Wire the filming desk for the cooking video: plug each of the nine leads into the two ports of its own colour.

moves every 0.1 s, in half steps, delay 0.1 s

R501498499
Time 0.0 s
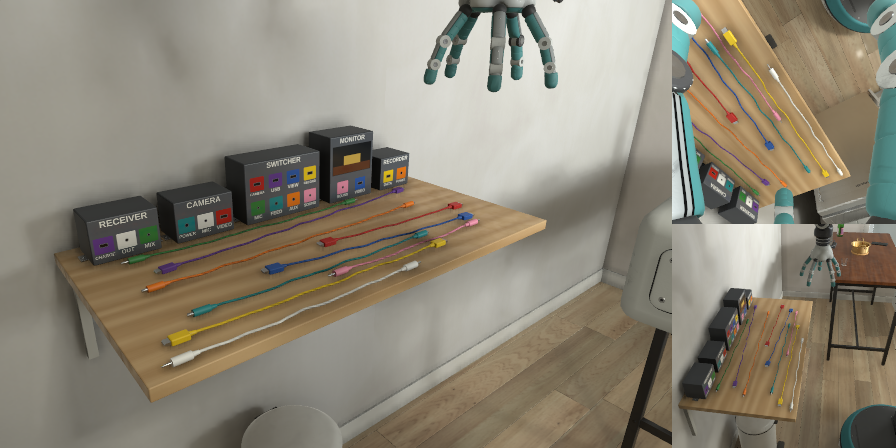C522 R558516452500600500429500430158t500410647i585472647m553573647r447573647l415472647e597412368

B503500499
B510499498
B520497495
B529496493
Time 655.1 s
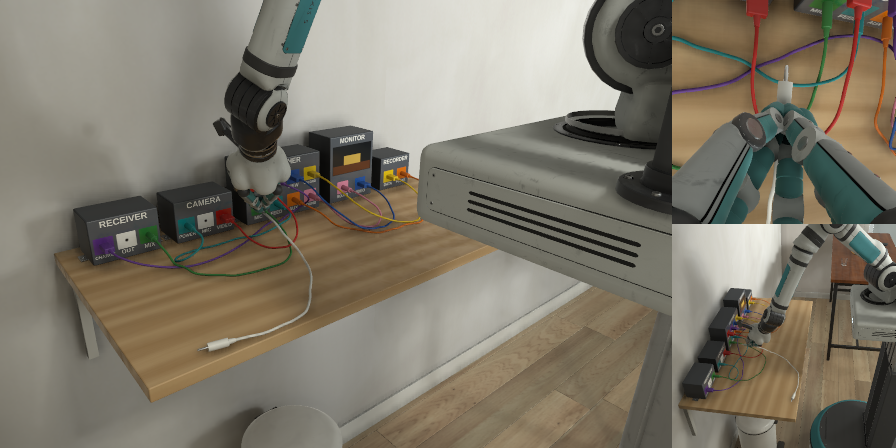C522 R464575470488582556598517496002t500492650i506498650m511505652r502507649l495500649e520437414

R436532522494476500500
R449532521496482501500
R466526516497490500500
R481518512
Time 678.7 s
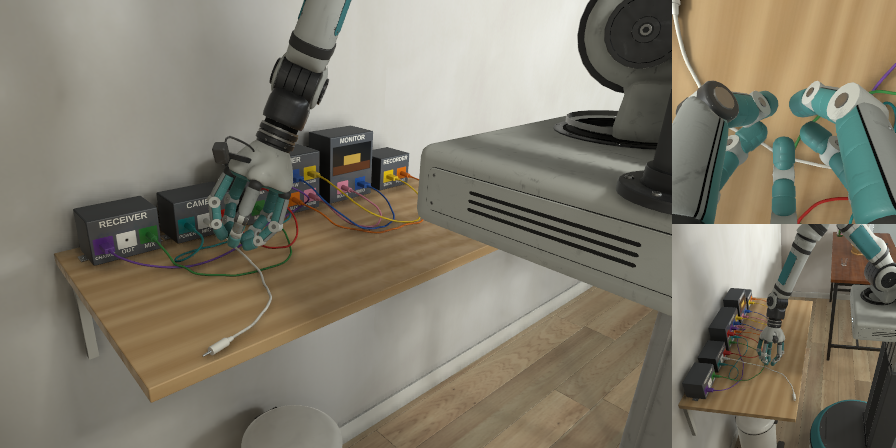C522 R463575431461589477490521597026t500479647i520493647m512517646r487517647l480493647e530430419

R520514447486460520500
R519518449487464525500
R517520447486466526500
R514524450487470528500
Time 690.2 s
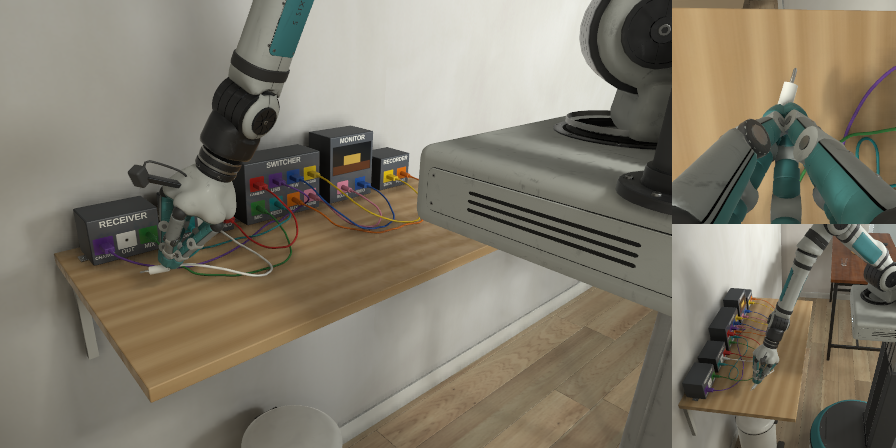C522 R439580424452588501527514595000t500494650i507498651m507507652r498507650l493499650e518436408

R474500525504542496500
R474500525504542499500
R474498528505542503500
R474500528505542506500
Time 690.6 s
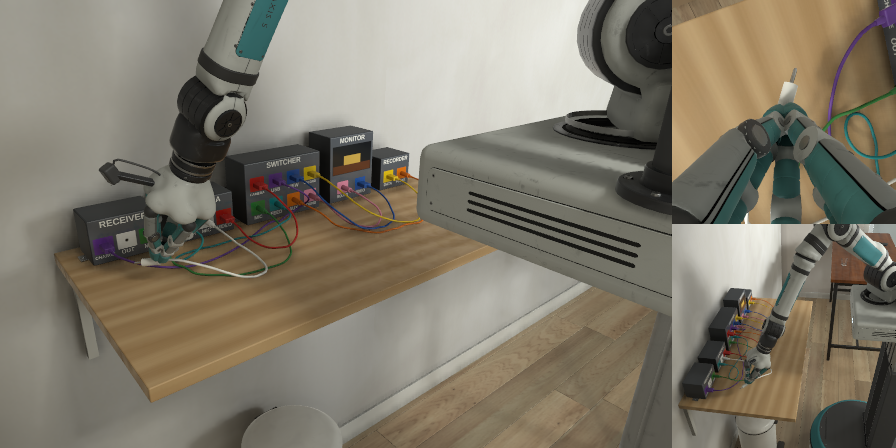C522 R433580430459589518557510581000t500494650i507498651m507507652r498507650l493499650e514439405

R473502530505544506500
R474504528504544504500
R474504528504542504500
R473506530504542507500
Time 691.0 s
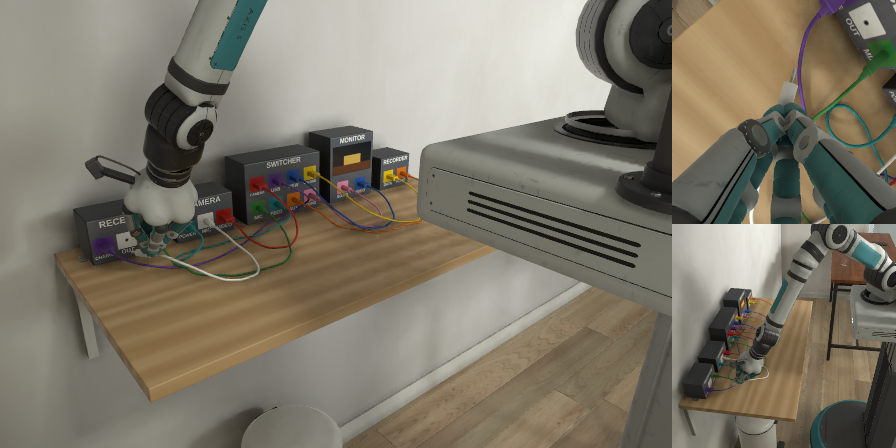C522 R427581437464587533580510559000t500494650i507498651m507507652r498507650l493499650e510445403

R473510532505544509500
R472512535505540509500
R472512535504534507500
R477510531501524507500
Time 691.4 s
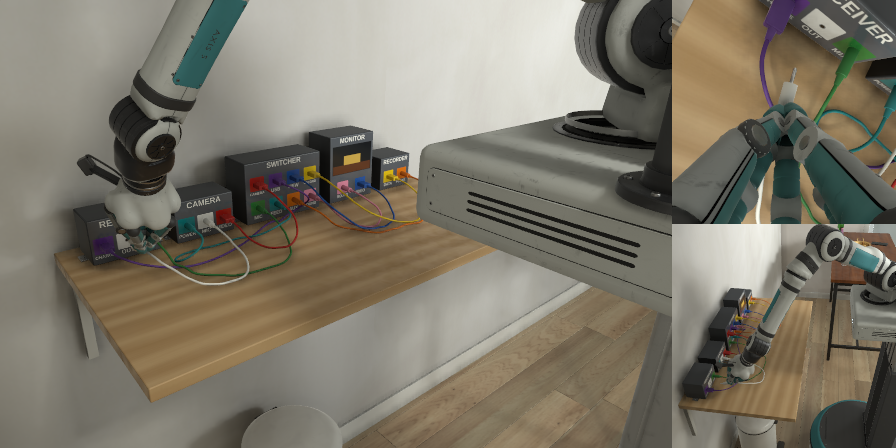C522 R420584444472584546594514532000t500494650i507498651m507507652r498507650l493499650e504453403

R484508525502514506500
R491506516501506504500
R495502510
R500500506501500501500
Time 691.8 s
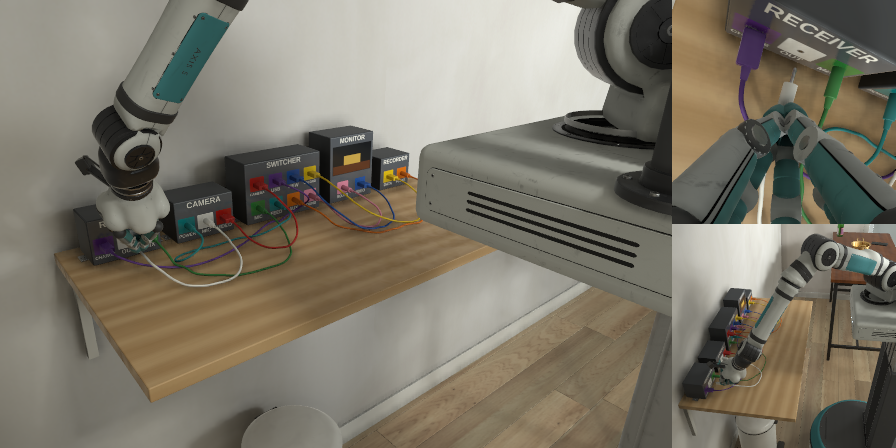C522 R416586450475583550597517520000t500494650i507498651m507507652r498507650l493499650e501460405

hold
hold
hold
hold
R503496500
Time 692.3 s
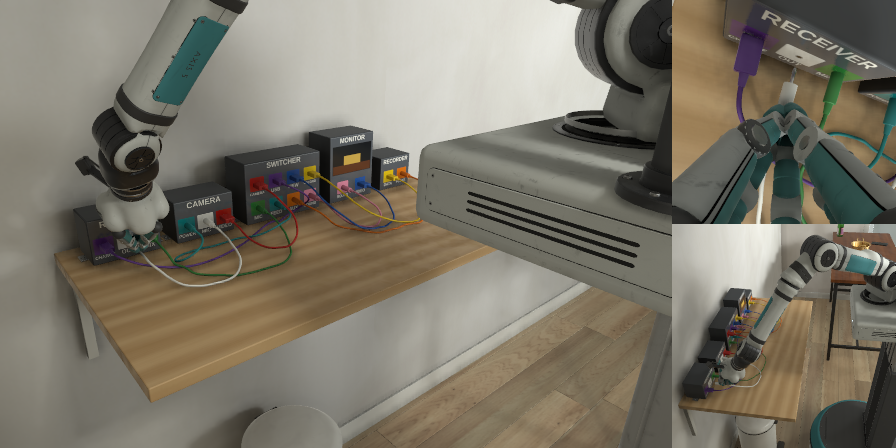C522 R415586451475582551596517520000t500494650i507498651m507507652r498507650l493499650e500460405

hold
R503496500
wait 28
R501498501
R498498504501502501500
R498498504503502500500
R500498503
